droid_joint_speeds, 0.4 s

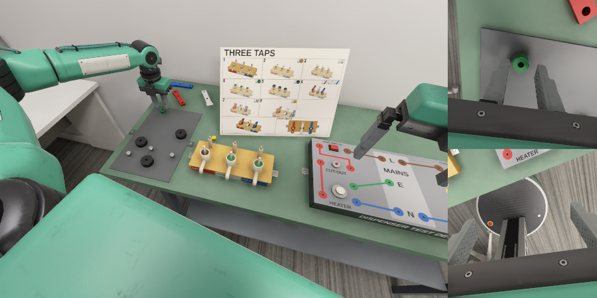R joints 114 45 -84 127 -63 97 -95, 395 -154 288, 0 0 -100, 0 -100 0, 110. L joints 96 71 -109 89 93 -77 28, 574 533 38, 0 -1 -100, 18 -98 1, 31. Torso joints 611. Base. Head 25 52. Camera 123 33 541, 55 26 -79, 43 -90 0

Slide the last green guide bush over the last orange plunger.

[0.00, 0.00, 0.00, 0.00, 0.00, 0.00, 0.00, 0.00, -0.06, 0.00, -0.01, -0.01, -0.02, 0.06, 0.00, 0.72, 0.000, 0.000, 0.000, 0.000, 0.00, 0.00]
